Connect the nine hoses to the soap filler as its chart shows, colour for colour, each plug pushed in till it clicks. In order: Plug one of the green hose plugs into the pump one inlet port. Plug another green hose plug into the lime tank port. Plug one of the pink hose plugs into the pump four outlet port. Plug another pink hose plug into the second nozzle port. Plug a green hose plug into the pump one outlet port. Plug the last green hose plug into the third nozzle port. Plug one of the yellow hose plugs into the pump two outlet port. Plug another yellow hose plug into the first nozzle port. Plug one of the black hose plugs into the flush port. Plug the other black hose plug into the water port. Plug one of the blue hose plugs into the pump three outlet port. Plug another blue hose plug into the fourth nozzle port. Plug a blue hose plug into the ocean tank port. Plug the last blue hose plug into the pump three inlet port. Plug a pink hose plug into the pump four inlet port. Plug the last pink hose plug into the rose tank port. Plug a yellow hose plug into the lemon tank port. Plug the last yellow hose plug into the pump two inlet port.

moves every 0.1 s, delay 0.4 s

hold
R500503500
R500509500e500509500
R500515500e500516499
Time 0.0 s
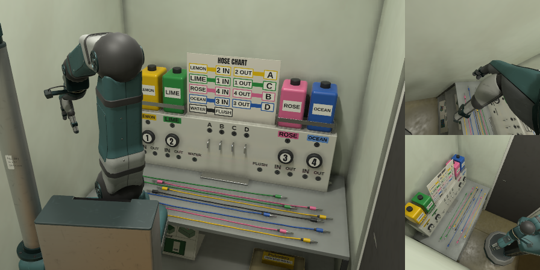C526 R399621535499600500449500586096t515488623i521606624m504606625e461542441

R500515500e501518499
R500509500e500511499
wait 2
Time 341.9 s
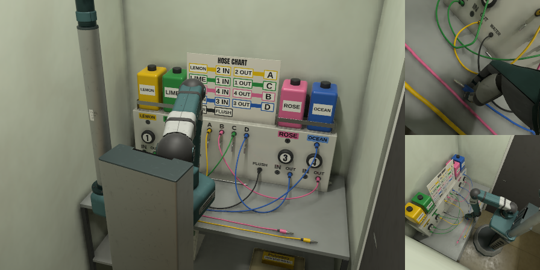C526 R491753603493600502522500597004t515533623i516559624m507544564e495615590

R504502501506515510500
R504502502506514510500
R504502502507514510500t503508499m500500499
R504502502507513509500
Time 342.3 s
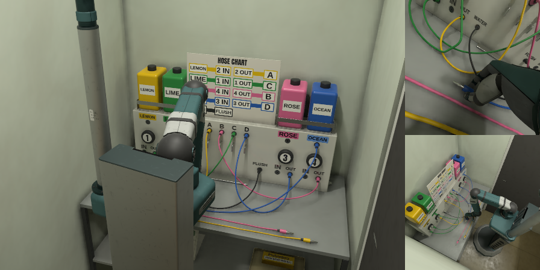C526 R492753604479597510544500590004t515533623i516559624m507545564e497617590

R504503501508512509500
R503503501508511508500t502508498i501492498
R503503501508510507500
R503503501505506505500
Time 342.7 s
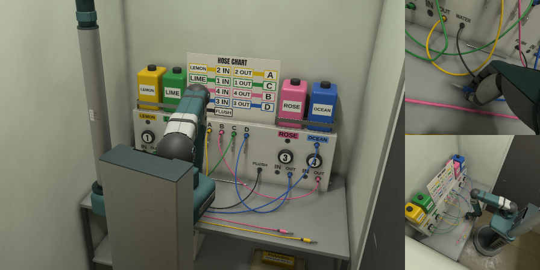C526 R493753605469592523561500579004t515533624i516559624m507545563e499621591

R502502500503503502500
hold
Rt499509497i501491497
hold
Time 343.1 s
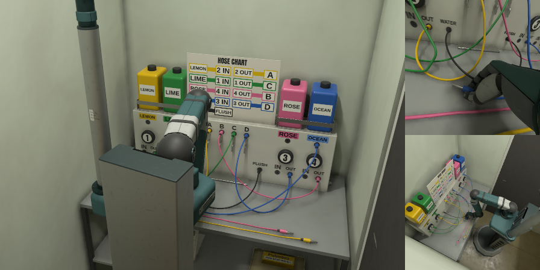C526 R494753606463585537572500570004t516533624i516559625m507545563e500626591

hold
R502493503500499499500t500512496i502489496
R503482507499498498500t501520493i504481492m500500501
R506472514499498497500t502524491i504477490
R510466519t503524491
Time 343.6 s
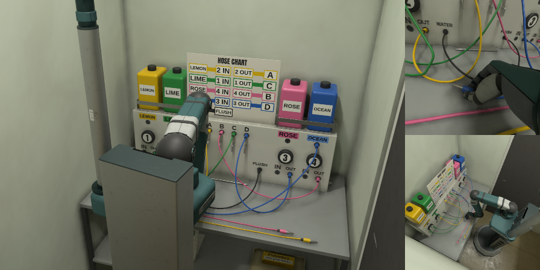C526 R494753606463585539572500569004t517533624i516559625m507545563e500627591

R518461522498502499500t504523491
R525458522497504500500t506523491m500500499
R534458517497508502500
R542462509496512503500
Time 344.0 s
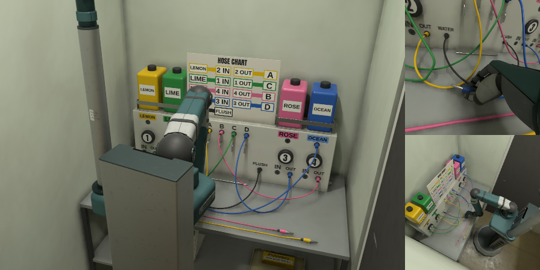C526 R496745610465586537571499570002t514534623i519558625m507545563e501615589

R548467500496515505500t507524491
R551471494496517506500
R553476489497518506500
R555480487498519506500t508523490i501477489
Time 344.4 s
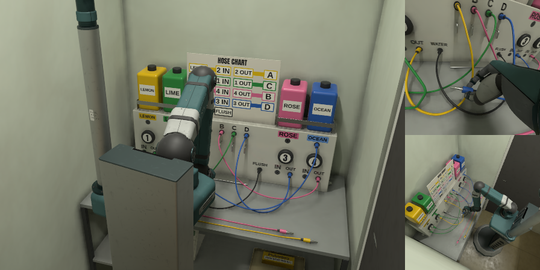C526 R507729618467587537577502564002t514534624i520558625m507545563e507594580

R556487487498519507500
R556495490498519507500
R556505496499519508500t504524490i504479491
R556513503499518508500
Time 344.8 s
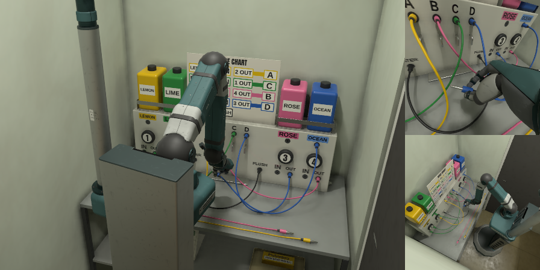C526 R527718616469586540589512544002t515534624i519558625m507545562e516582569

R555520510499517509500
R553524514499516509500t499523491i504478490
R550525517499515509500
R546525518498514509500
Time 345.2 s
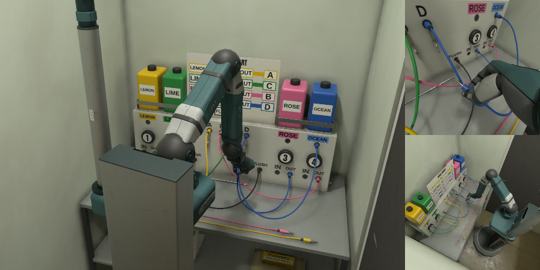C526 R549717614471584547596523518002t521534624i516558625m507545562e526583564

R541523518499512508500
R537521517499511507500
R532517516499509506500
R528515515499508505500
